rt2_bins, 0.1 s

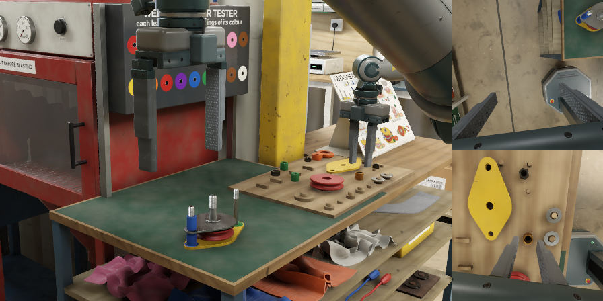R 500 -464 63, 0 0 -100, -99 16 0, 37. L 408 417 283, 0 0 -100, 0 -100 0, 128. Base. Camera -68 985 474, 56 -79 -25, -81 -58 2

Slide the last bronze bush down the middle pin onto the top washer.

0 128 128 122 128 128 128 181 128 128 128 128 128 128 0 128 128 128
